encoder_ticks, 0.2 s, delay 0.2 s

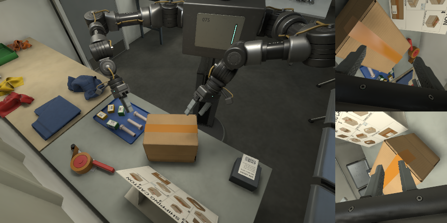R joints 92 67 -97 110 -43 5 -17, 562 -320 317, 42 52 -75, -33 -68 -66, 28. L joints 108 13 -106 117 -53 -21 60, 516 -17 347, 43 -40 -81, 61 -54 58, 90. Torso joints 865. Base. Camera 996 37 941, -59 -22 -78, -30 95 -4
3093,2809,945,3294,1554,2105,1854,28,3274,2196,839,3383,1440,1809,2731,90,865,0,0,2048

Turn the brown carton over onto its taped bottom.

3028,2793,961,3153,1632,2341,2073,17,3121,2393,894,3450,1634,1755,2729,90,866,0,0,2048
